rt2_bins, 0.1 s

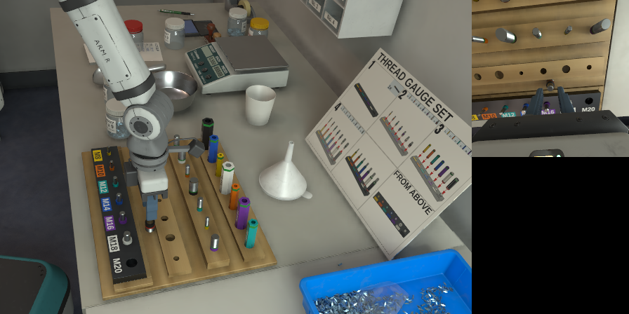R 556 -75 74, 0 0 -100, 37 -93 0, 28. Base. Camera 694 -756 782, 2 77 -63, 99 6 10

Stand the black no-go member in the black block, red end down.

0 128 128 124 128 128 128 190 128 128 128
